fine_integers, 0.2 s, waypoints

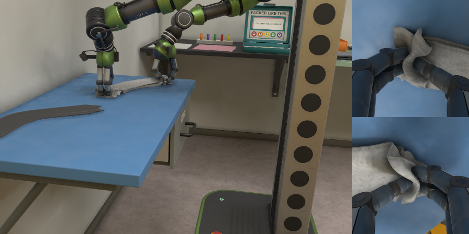R 404 -37 814, 0 0 -100, -77 -64 0, 0, tips 0 -5 139, 12 9 143, -12 9 143. L 550 197 817, 0 0 -100, 9 -100 0, 3, tips 0 10 142, 12 -10 145, -12 -10 145. Base. Camera 113 1319 1127, 17 -93 -32, -98 -18 3
40410,-3705,81422,28440,-13296,22,0,0,-527,13938,1152,897,14315,-1152,906,14320,54962,19650,81687,31351,1392,28,346,0,1031,14206,1152,-1021,14491,-1152,-1029,14512,0,0,0

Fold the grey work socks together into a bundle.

40345,-3712,81074,28431,-13302,9,0,0,1381,12824,1151,-810,13547,-1151,-970,13503,54919,19505,81320,31346,1379,16,0,0,-1569,12706,1152,1079,13391,-1152,1171,13412,-4,10,1
